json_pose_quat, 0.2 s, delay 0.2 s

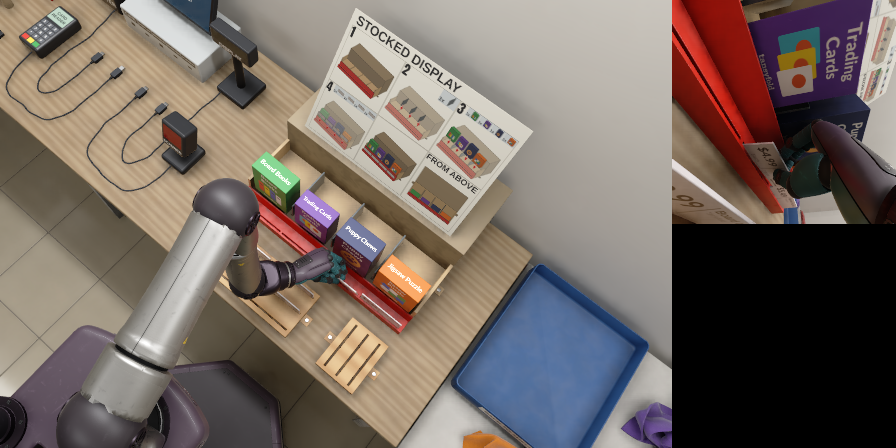R 545 -75 67, 22 -68 -70, 95 -2 32, 0, tips 15 39 124, 24 52 125, 6 54 125, -10 43 56, -22 42 51. Base. Camera 229 -215 1322, 31 17 -94, 61 -79 7
{"arm": {"position": [0.545, -0.075, 0.067], "rotation": [0.358, 0.698, 0.603, -0.149], "gripper": 0.000, "thumb": [0.015, 0.039, 0.124], "index": [0.024, 0.052, 0.125], "middle": [0.006, 0.054, 0.125], "ring": [-0.010, 0.043, 0.056], "little": [-0.022, 0.042, 0.051]}, "base": [0.000, 0.000, 0.000]}

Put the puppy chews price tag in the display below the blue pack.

{"arm": {"position": [0.551, -0.076, 0.057], "rotation": [0.363, 0.711, 0.596, -0.090], "thumb": [0.016, 0.048, 0.121], "index": [0.023, 0.047, 0.124], "middle": [0.006, 0.049, 0.123], "ring": [-0.011, 0.043, 0.055]}}
